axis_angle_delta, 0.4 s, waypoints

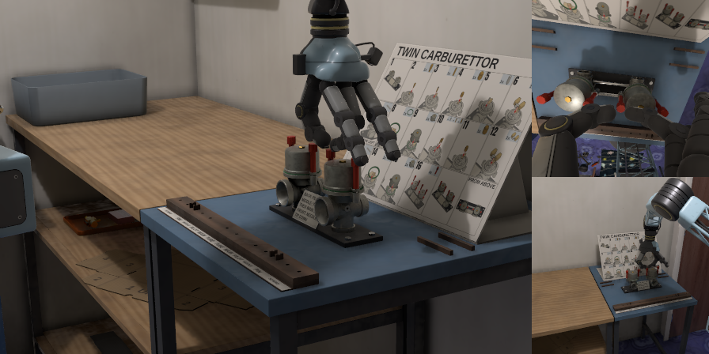R 752 76 936, 0 1 -100, -12 -99 -1, 13, tips 0 -19 158, 30 120 161, 0 17 161, -30 120 161. Base. Camera -172 -953 1232, 59 77 -24, 79 -62 -3

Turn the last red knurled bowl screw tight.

position: 0.1 0.0 0.1; rotation: 0.00 -0.01 1.00 43.2; gripper: 1.3; thumb: 0.0 0.0 0.0; index: 0.0 0.5 -0.4; middle: 0.0 0.0 -0.1; ring: 0.0 0.5 -0.4
base: 0.0 0.0 0.0
